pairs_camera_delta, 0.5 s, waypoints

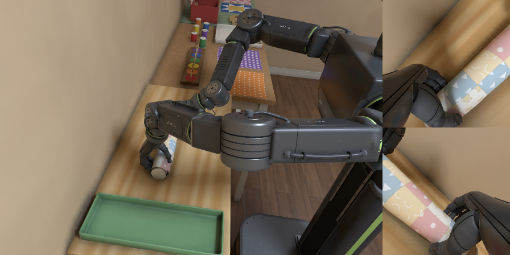R -66 -11 1000, -35 70 62, -93 -31 -18, 52, tips 12 7 105, 18 72 105, 3 72 105, -10 72 102, -23 73 92. L -95 106 859, 39 75 54, 90 -19 -39, 45, tips 12 -11 104, 18 -68 105, 3 -68 105, -10 -67 102, -23 -65 92. Base. Camera 661, 7 -77 -63

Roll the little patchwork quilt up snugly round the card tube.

R: position x=+0 y=+0 z=+2 rotation rx=-1.7 ry=+10.9 rz=-13.5 grip=+3 thumb thumb_x=+0 thumb_y=-2 thumb_z=+0 index index_x=+0 index_y=+1 index_z=+0 middle middle_x=+0 middle_y=+1 middle_z=+0 ring ring_x=+0 ring_y=+2 ring_z=+0 little little_x=+0 little_y=+2 little_z=+0 | L: position x=+2 y=+1 z=-1 rotation rx=+2.0 ry=-13.6 rz=+16.7 grip=-15 thumb thumb_x=+1 thumb_y=-14 thumb_z=-2 index index_x=+0 index_y=+7 index_z=-1 middle middle_x=+0 middle_y=+3 middle_z=-1 ring ring_x=+0 ring_y=+1 ring_z=+0 little little_x=+0 little_y=+0 little_z=+0 | base forward=+0 left=+0 turn_left=+0.0
